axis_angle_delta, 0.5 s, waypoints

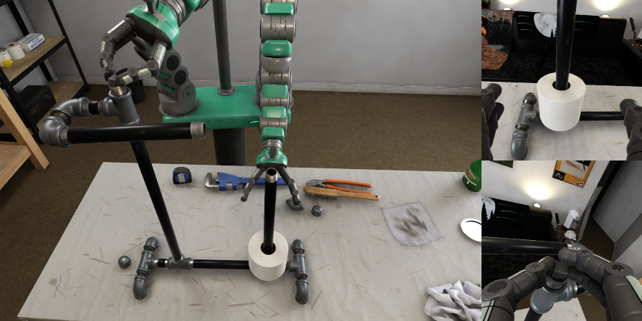R 776 -154 676, 79 -51 -34, -38 -84 39, 6, tips 0 -15 146, 12 5 144, -12 12 146. L 696 126 222, 92 -13 -38, -14 -99 0, 126, tips 0 75 146, 12 -74 147, -12 -74 147. Camera 1261 42 925, -72 1 -70, 4 100 -4

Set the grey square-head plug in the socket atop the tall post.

right position: 0.1 0.0 -0.1; rotation: -0.01 0.00 -1.00 7.3; gripper: 0.0; thumb: 0.0 1.1 -0.5; index: 0.0 -0.1 0.0; middle: 0.0 -1.0 -0.4
left position: 0.0 0.0 0.0; thumb: 0.0 0.0 0.0; index: 0.0 0.1 0.0; middle: 0.0 0.0 0.0
